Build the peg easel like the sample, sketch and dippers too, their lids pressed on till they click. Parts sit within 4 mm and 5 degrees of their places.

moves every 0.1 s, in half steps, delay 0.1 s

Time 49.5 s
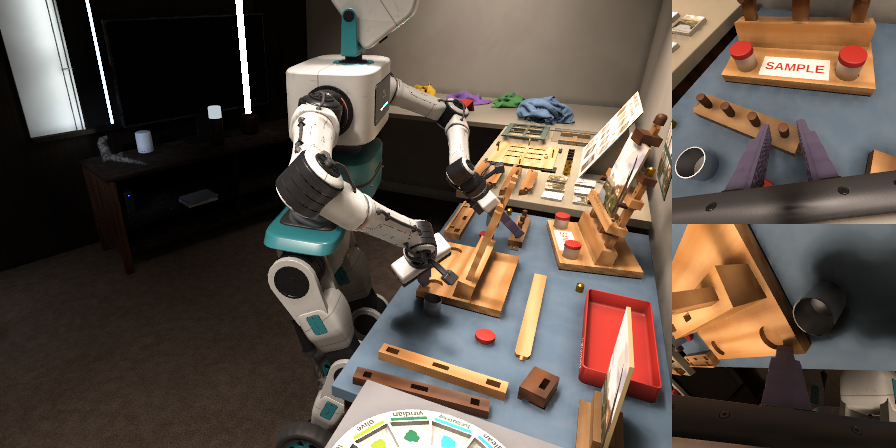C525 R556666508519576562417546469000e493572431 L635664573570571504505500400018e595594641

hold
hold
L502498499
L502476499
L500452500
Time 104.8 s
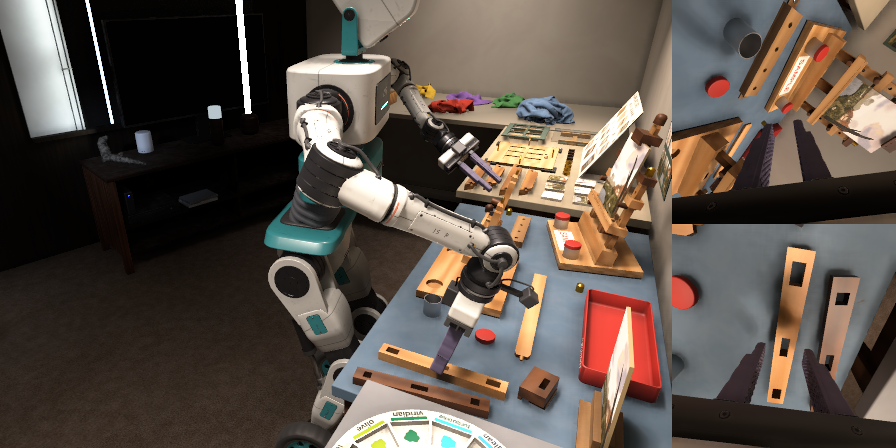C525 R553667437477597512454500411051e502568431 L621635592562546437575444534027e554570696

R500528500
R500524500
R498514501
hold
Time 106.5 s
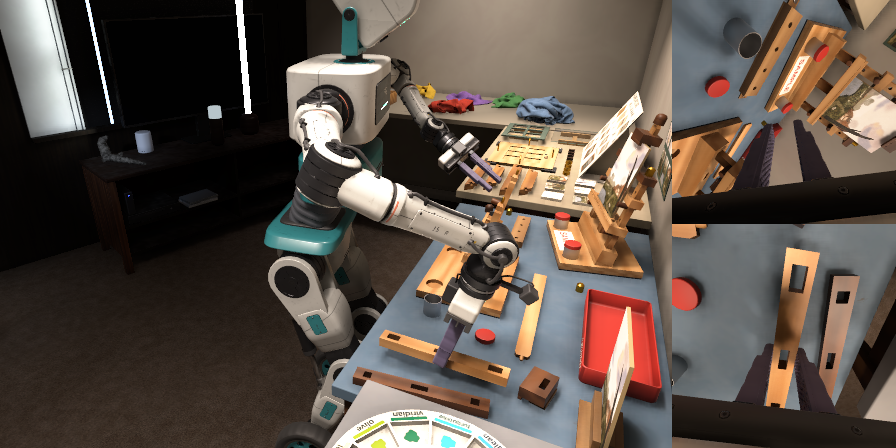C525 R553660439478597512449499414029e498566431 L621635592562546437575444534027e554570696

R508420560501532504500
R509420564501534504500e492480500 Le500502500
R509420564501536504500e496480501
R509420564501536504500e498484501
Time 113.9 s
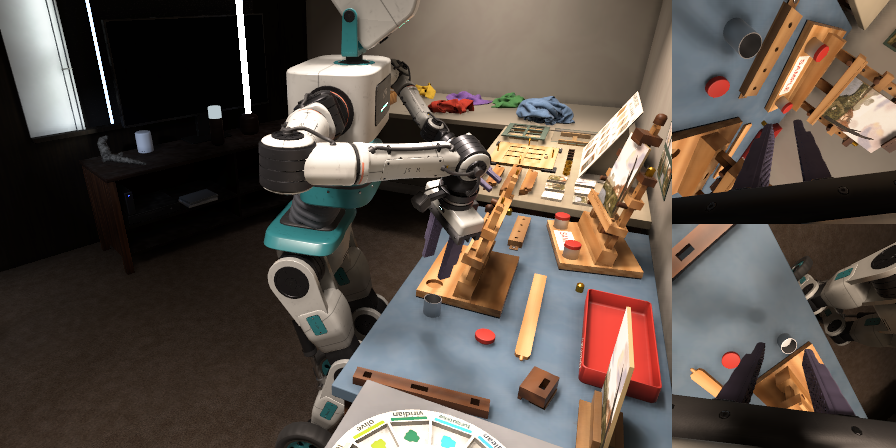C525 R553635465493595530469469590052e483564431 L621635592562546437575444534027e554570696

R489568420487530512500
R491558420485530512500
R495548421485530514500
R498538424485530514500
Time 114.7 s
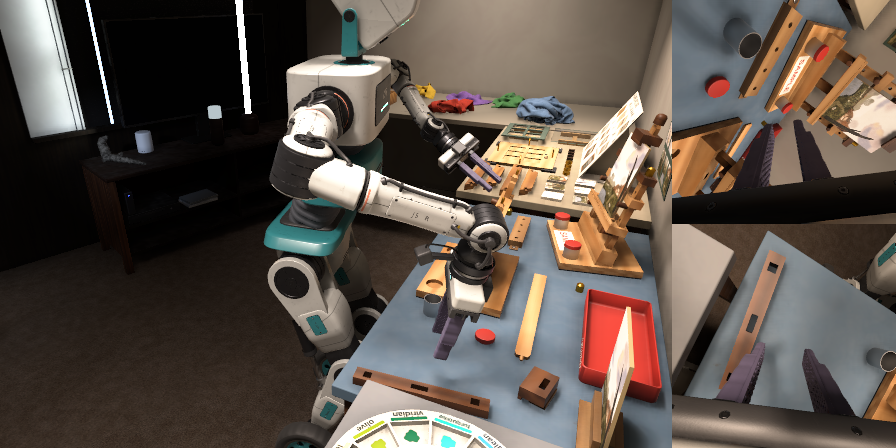C525 R550654430482597514519489598052e492564430 L621635592562546437575444534027e554570696

R503520433483526515500e551492503
R502530452489520511500
R503536472493512506500 L500500500
R499526488
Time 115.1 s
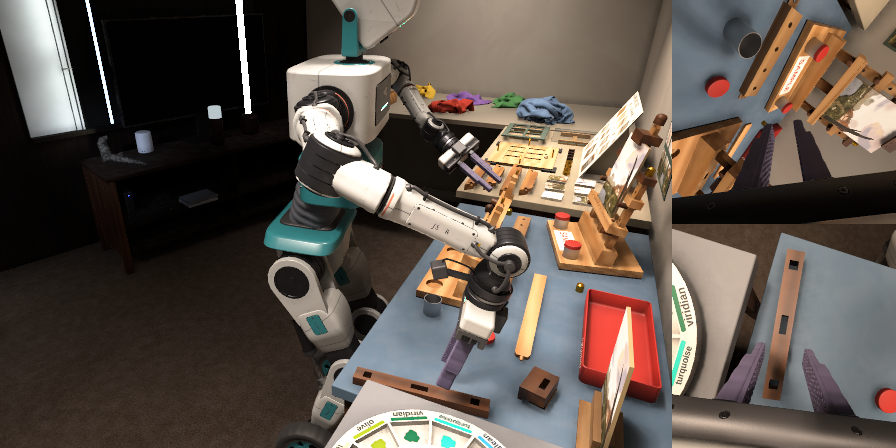C525 R551661419475596509535500594052e502564431 L621635592562546437575444534027e554570696

hold
hold
R502500499
hold
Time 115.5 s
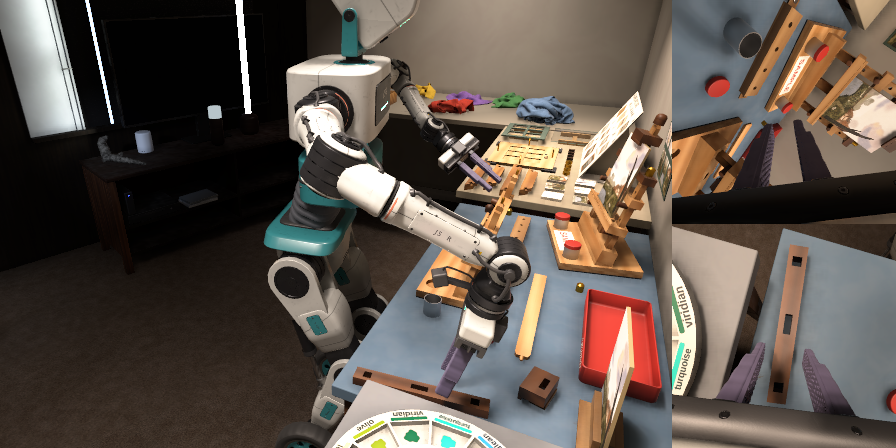C525 R551662419475597509535500594052e502564431 L621635592562546437575444534027e554570696

R500502500
R501516502
R501530502
R501534502
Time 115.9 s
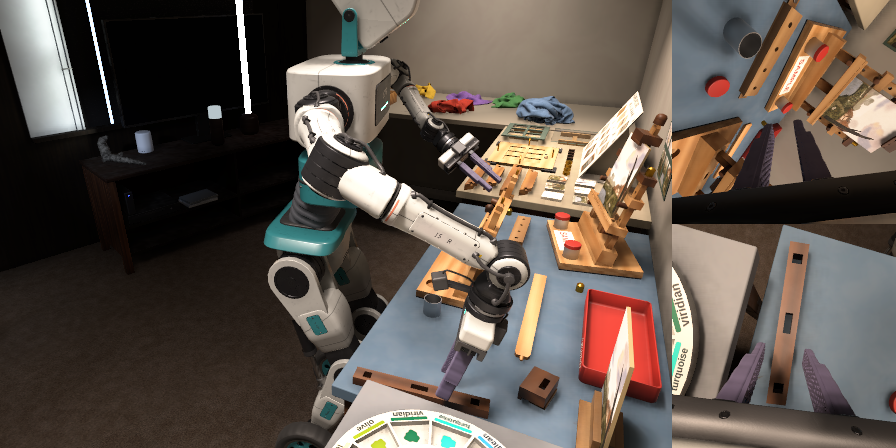C525 R551665419475597509535500594052e504565431 L621635592562546437575444534027e554570696

R500530500e507516502
R500526500
R500522500
R500514500
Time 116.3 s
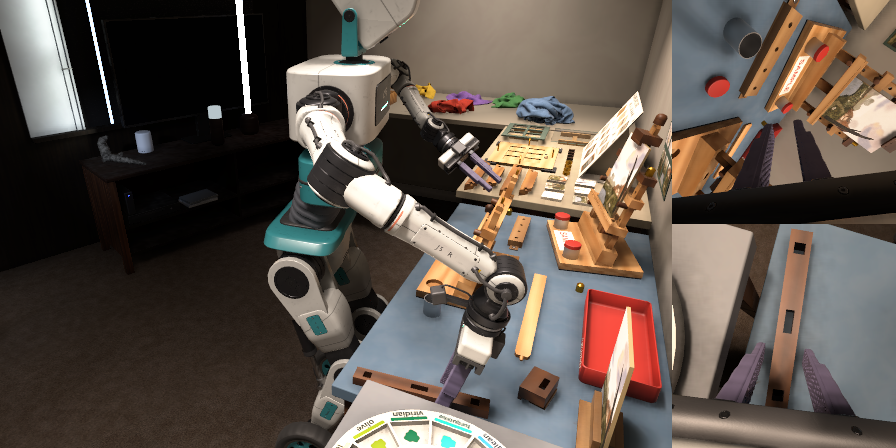C525 R551671419475596509535500594052e505568431 L621635592562546437575444534027e554570696

hold
hold
R500498500500500500460
R500500500500500500460
R500500500500500500460
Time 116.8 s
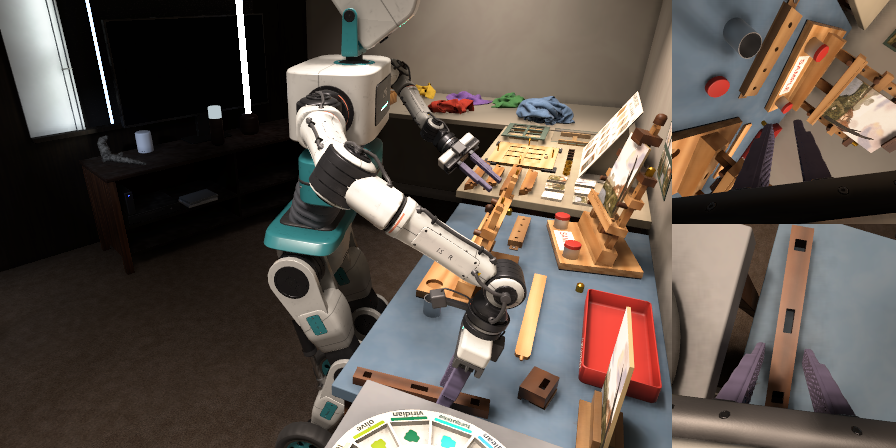C525 R551672419475597509535500594052e506568431 L621635592562546437575444534027e554570696

hold
R500500500500500500469
hold
R500496500
R501472502500502500500
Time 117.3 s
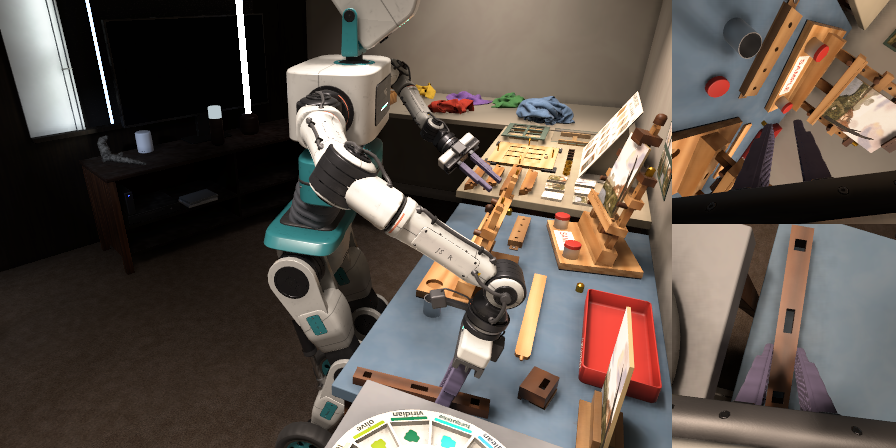C525 R551672419475597509535500594029e505568431 L621635592562546437575444534027e554570696

R502444506500504500500
R503426518499512502500
R502418532499520504500
R505418548499528504500
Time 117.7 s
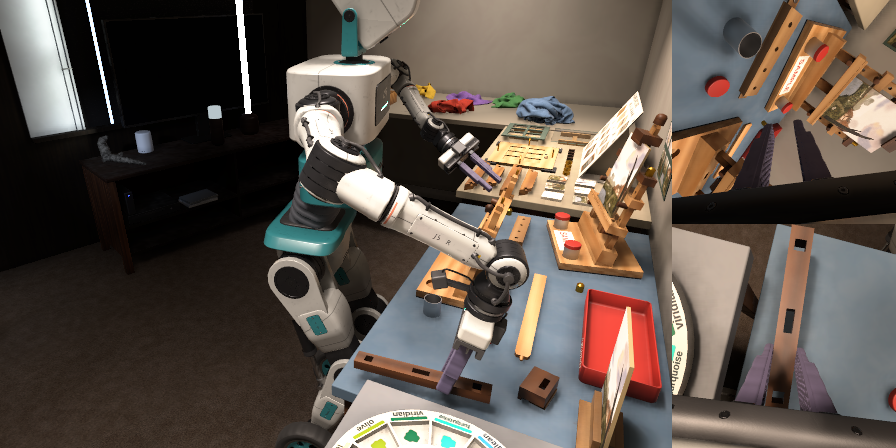C525 R552657423476596510543501590029e499565431 L621635592562546437575444534027e554570696

R506420561499534504500
R509422564500536506500
R511422565500536506500
R516424568500538506500e507476502
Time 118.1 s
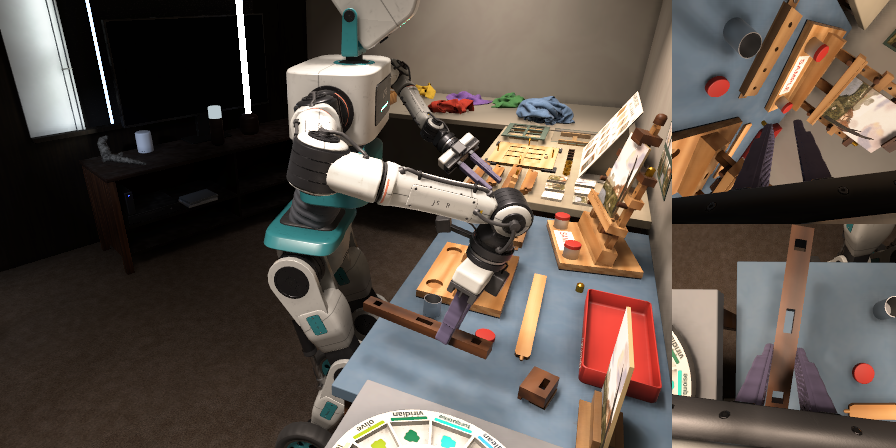C525 R553641435476596515563504578029e496562430 L621635592562546437575444534027e554570696

R523424570500538506500e515476502
R529424571500538506500e526476503
R534428572500536506500e530476504
R540430574500536506500
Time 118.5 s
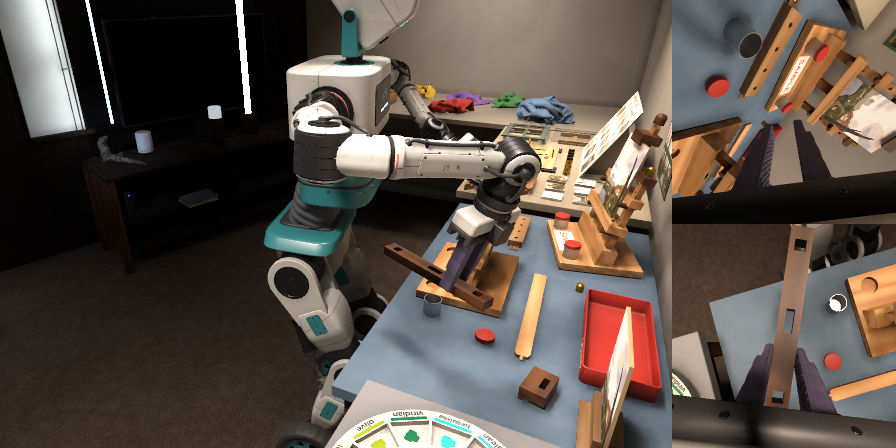C525 R559624451477595520582508557029e501556431 L621635592562546437575444534027e554570696

R545432575500536506500
R549432574499536504500
R549434574499536504500
R547434574499536504500
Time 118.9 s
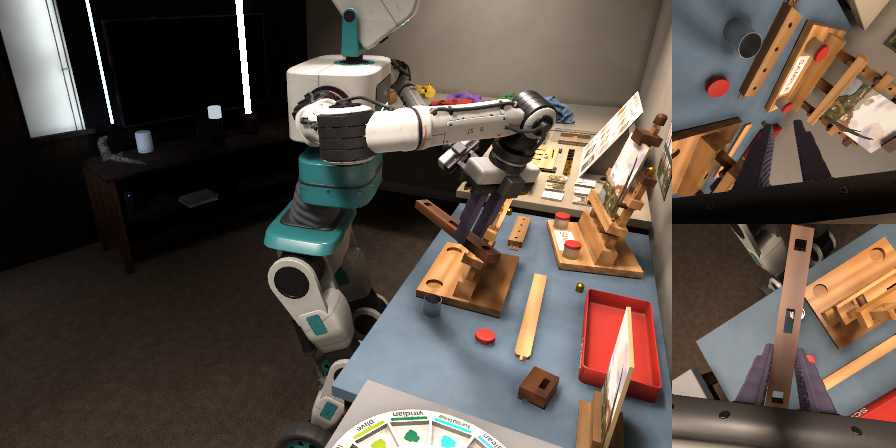C525 R569609467479595525594512532029e512550434 L621635592562546437575444534027e554570696

R549434574499536504500e548458524
R549434574499536504500
R549436574499536504500
R550448571499536504500
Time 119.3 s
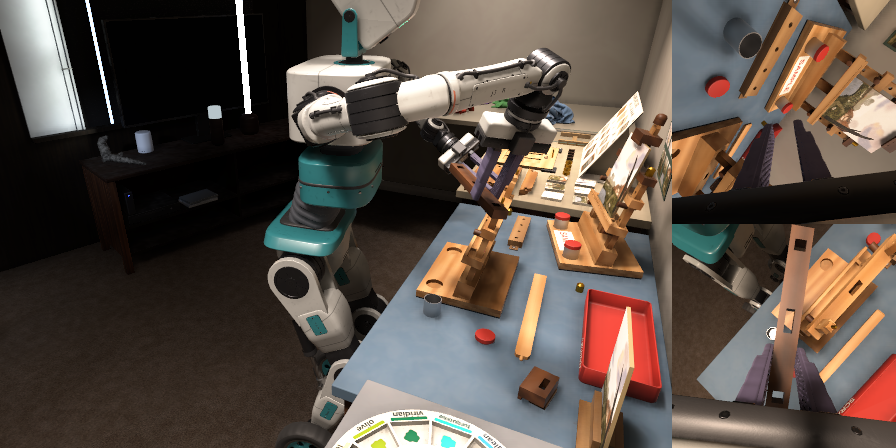C525 R580594484483594529598517505029e523541440 L621635592562546437575444534027e554570696

R551464565499536504500
R553486558499538504500
R553508550499538504500e537482529
R551528544499536504500
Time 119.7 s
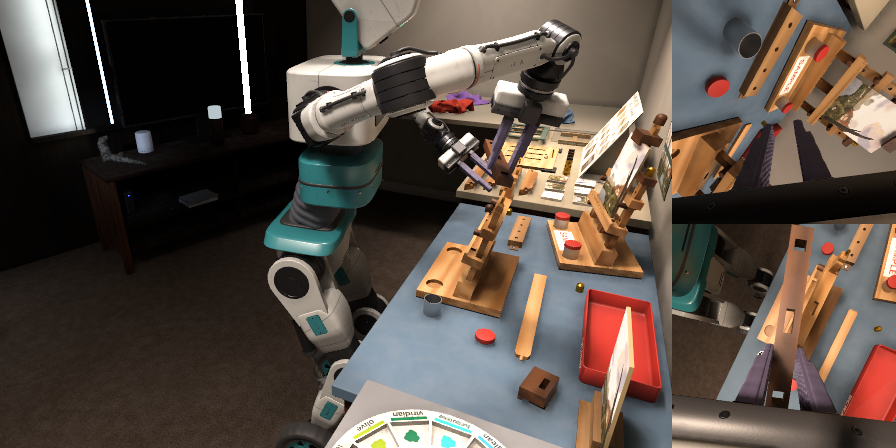C525 R591589498487594532595521477029e533535448 L621635592562546437575444534027e554570696

R548540539499534502500
R530548527499524502500
R510548516501512502500
R502530506
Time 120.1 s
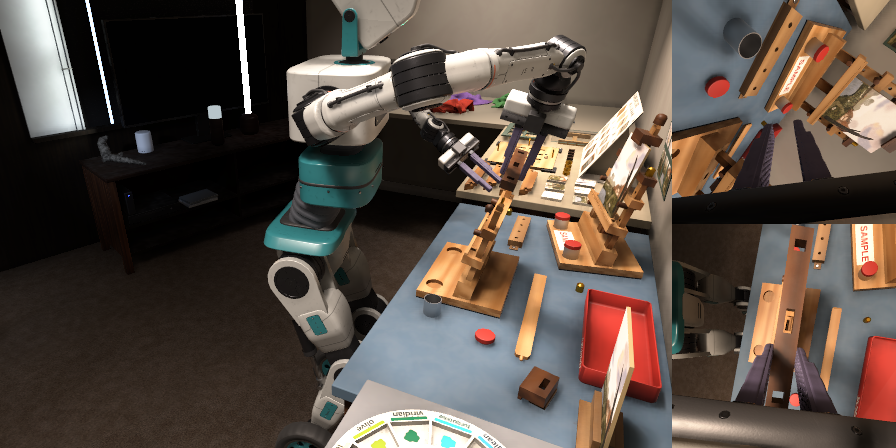C525 R599598505491594532587523457029e538537450 L621635592562546437575444534027e554570696

R499510502499502498500
hold
hold
R498514499502500501500
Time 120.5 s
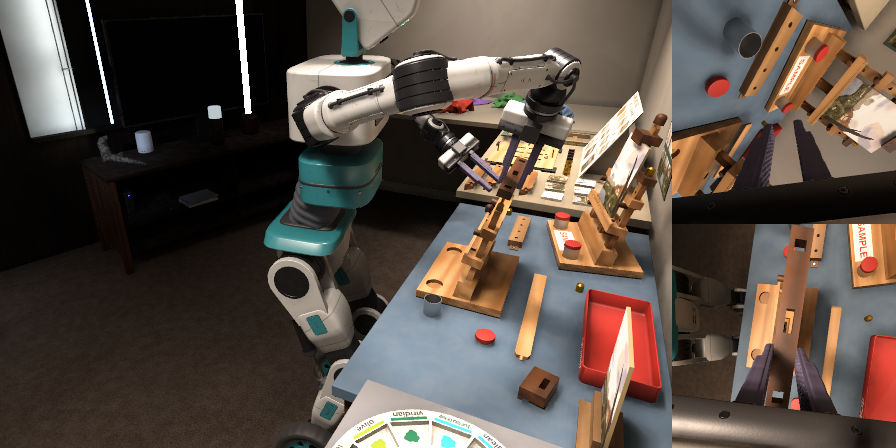C525 R599600506492594532587522456029e538538450 L621635592562546437575444534027e554570696

R496528499504500501500
R494532502
R495528503
R495524503
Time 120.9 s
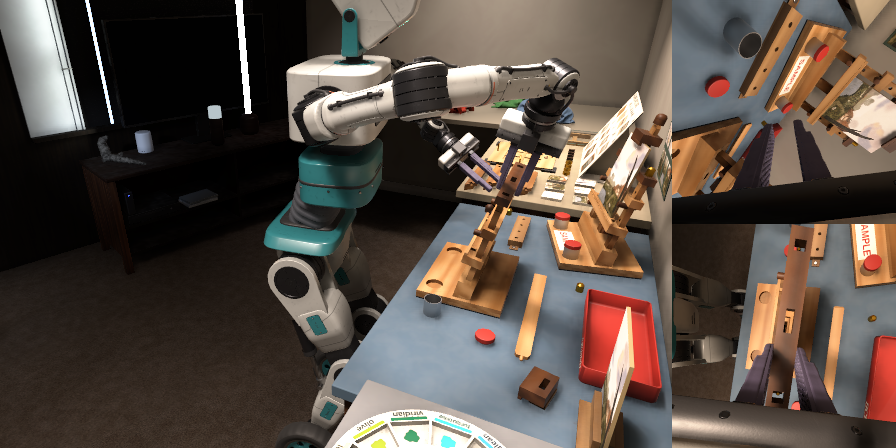C525 R598606506492594534587523456029e537541448 L621635592562546437575444534027e554570696

R495522503
R496514501
hold
hold
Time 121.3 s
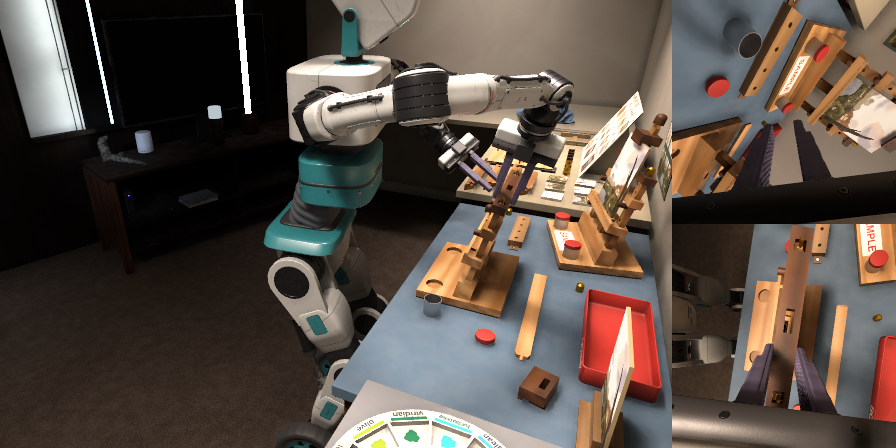C525 R597610507492594534587523456029e537542448 L621635592562546437575444534027e554570696

R500502500500500500515
hold
hold
hold
hold
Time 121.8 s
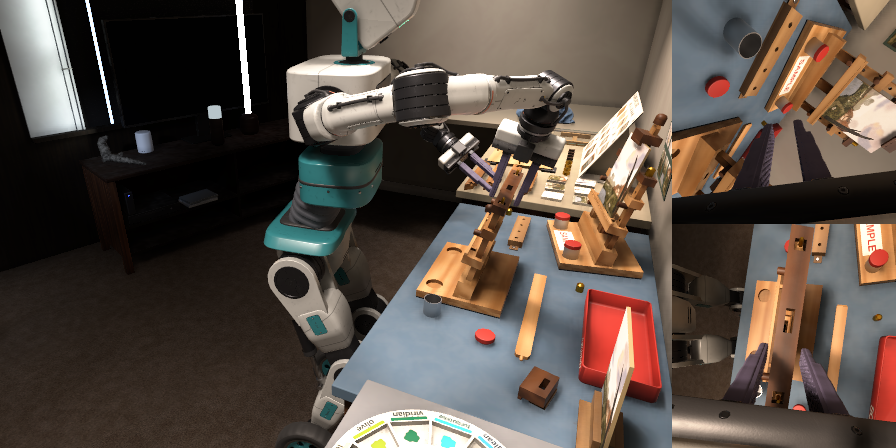C525 R597610507492594534587523456044e537542448 L621635592562546437575444534027e554570696

hold
R503486497e499490502
R506462492e497482505
R509446487500498500496e498480507
R511440487499496498500e501478510
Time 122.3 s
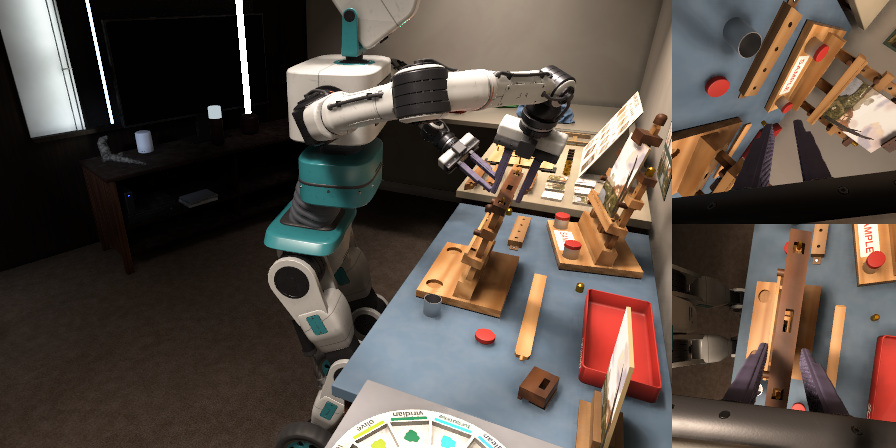C525 R598605505492594534587523456044e537539449 L621635592562546437575444534027e554570696

R518452489497488497500
R524478496496476493500
R529502501494468491500
R531512500494466491500
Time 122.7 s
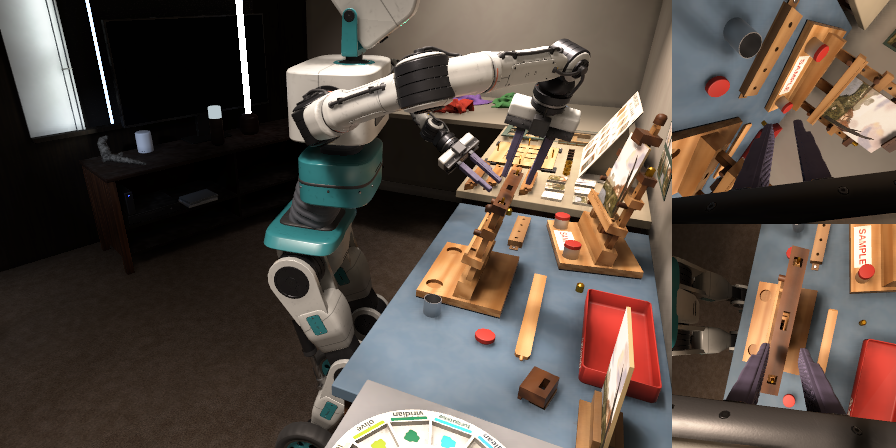C525 R603597504492595531593519468040e541537453 L621635592562546437575444534027e554570696

R532512502494466491500
R530514502493464489500
R530514502493464489500
R530514502493466489500
